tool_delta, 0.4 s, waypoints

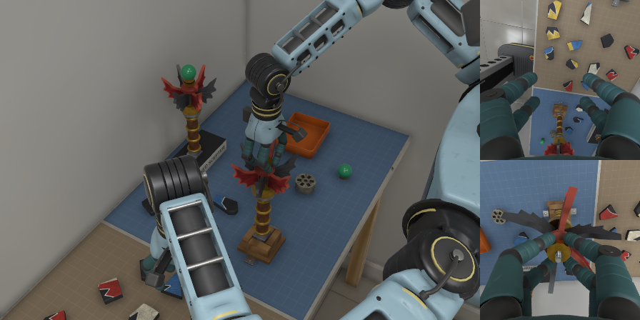R 53 817 865, 0 100 0, -57 0 -82, 9, tips 19 -13 130, 19 12 131, -19 12 130, -19 -13 131. L -86 737 504, 0 100 0, -93 0 36, 56, tips 18 36 131, 19 -36 131, -19 -36 131, -19 36 131. Base. Camera 1107, 0 68 73, 100 0 0

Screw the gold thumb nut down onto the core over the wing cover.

R500500500500500390509t500495501i500505501m500506501r500495500 L500500500500500500501t500501500i500499500m500501500r500499500 B500500500
